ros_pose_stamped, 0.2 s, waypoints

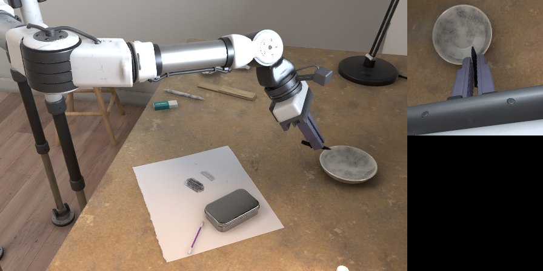R 859 415 78, 50 29 -82, 52 -86 1, 8. Camera 1240 -197 592, -62 52 -59, 64 77 -1
pose: {position: {x: 0.8595, y: 0.4149, z: 0.0781}, orientation: {x: -0.917, y: -0.258, z: -0.294, w: 0.077}}
gripper: {position: 0.0077}

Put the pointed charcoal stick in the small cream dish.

pose: {position: {x: 0.8934, y: 0.4533, z: 0.0718}, orientation: {x: -0.909, y: -0.285, z: -0.293, w: 0.087}}
gripper: {position: 0.0070}
